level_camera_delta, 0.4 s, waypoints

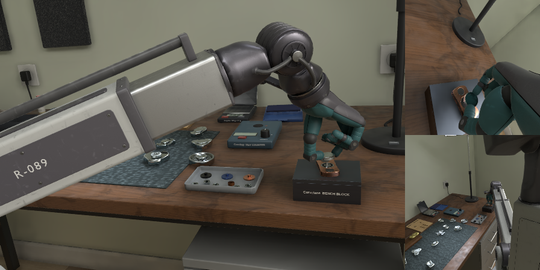R 192 287 665, -6 100 -2, 91 7 42, 4, tips 18 30 104, 18 65 105, 7 33 70, -8 29 64, -17 31 56. Base. Camera 348, -3 31 95, 100 10 0

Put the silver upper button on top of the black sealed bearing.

R501506500506500501496t500504497i501494498m500500500r500500499l500500500 B500501500
